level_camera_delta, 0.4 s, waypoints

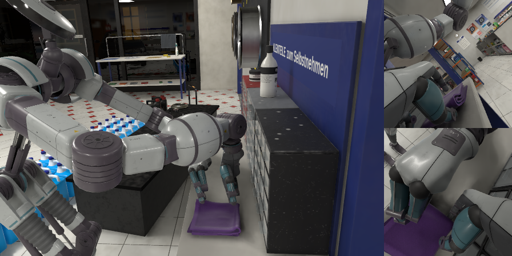R 110 551 897, 6 76 -65, 7 65 76, 31, tips 22 22 153, 22 94 154, 9 55 93. L 9 546 906, 13 75 -64, 8 64 76, 31, tips 22 -22 154, 22 -94 154, 8 -54 93. Camera 1422, -1 31 95, 100 5 0

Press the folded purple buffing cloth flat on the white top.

R501431561539500495499t500500500i500500500m500500500 L470434604539500496499t500500500i500501500m500500500
